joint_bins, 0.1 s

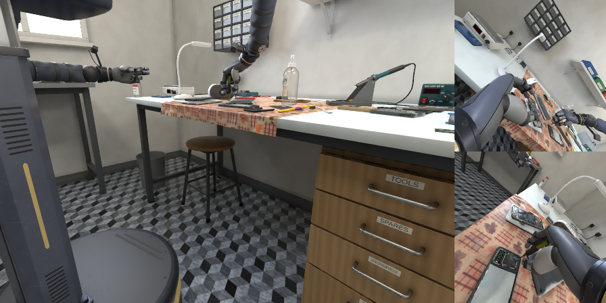R joints 89 36 -130 72 -11 32 84, 583 -161 817, 5 14 -99, 24 96 15, 23, tips 15 28 124, 24 66 126, 6 66 125, -10 41 64, -22 40 58. L joints -17 27 6 103 121 -36 -3, 470 230 904, 29 -96 0, -96 -29 0, 35, tips 15 -22 124, 24 -72 125, 6 -72 125, -10 -40 66, -22 -39 59. Torso joints 703. Base. Camera -283 -670 856, 82 49 -29, 52 -86 0

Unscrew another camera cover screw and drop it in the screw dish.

134 132 120 147 134 92 145 60 128 128 128 128 128 128 128 128 128 128 128 128 128 128 128 128 128 128 128 128 128 128 92 128 128 128 128 128 128 128 128 128 128 128 128 128 128 128 128 128 128 128
